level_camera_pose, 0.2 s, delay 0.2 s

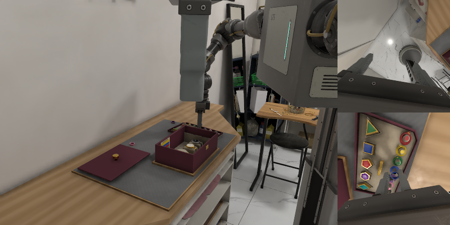R 163 499 1301, 0 100 0, 13 0 99, 26. L 24 60 304, 0 100 0, 4 0 100, 110. Base. Camera 552, 1 32 95, 100 -2 0
R541625575500600500513500599026 L506515326500600500504500600110 B500500500

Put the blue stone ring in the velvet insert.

R540630575500600500513500599000
